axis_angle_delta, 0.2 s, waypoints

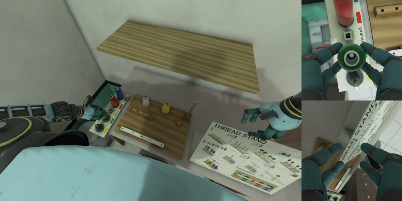R 360 -300 335, 0 -1 -100, -91 -41 0, 29, tips 19 -23 131, 19 23 131, -19 23 131, -19 -23 131. L 298 407 135, 49 -13 -86, -23 -97 2, 27, tips 19 21 130, 19 -22 130, -19 -23 130, -19 22 130. Base. Head 18 58. Camera 117 22 730, 50 16 -85, 31 -95 0

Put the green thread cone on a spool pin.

right position: 0.0 0.0 0.0; gripper: 3.0; thumb: 0.0 0.0 0.0; index: 0.0 0.0 0.0; middle: 0.0 0.0 0.0; ring: 0.0 0.0 0.0
left position: 0.0 0.0 -0.7; gripper: 1.1; thumb: -0.1 -1.0 -0.3; index: 0.0 1.6 -0.5; middle: 0.0 1.7 -0.5; ring: 0.0 -1.5 -0.5
base: 0.0 0.0 0.0
head: -0.2 0.0
